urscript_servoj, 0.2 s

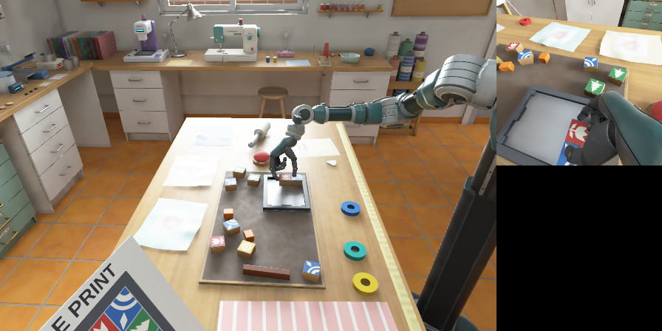R joints -47 29 65 93 79 -65 15, 177 -586 51, 32 50 -81, 55 -79 -27, 29, tips 15 16 124, 15 77 125, 6 44 74, -10 40 66, -22 39 60. Torso joints 778. Base. Camera 1010 -97 702, -66 -52 -54, -61 79 -2
servoj([-0.8182, 0.5044, 1.1393, 1.6225, 1.3832, -1.1429, 0.2597])
rq_move(178)
set_thumb([0.015, 0.016, 0.124])
set_index([0.015, 0.077, 0.125])
set_middle([0.006, 0.044, 0.074])
set_ring([-0.010, 0.040, 0.066])
set_little([-0.022, 0.039, 0.060])
set_torso([0.778])
set_base([0.000, 0.000, 0.0000])

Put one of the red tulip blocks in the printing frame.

servoj([-0.8138, 0.5333, 1.1408, 1.6182, 1.3845, -1.1531, 0.2698])
set_little([-0.021, 0.039, 0.060])
set_base([0.000, 0.000, -0.0002])
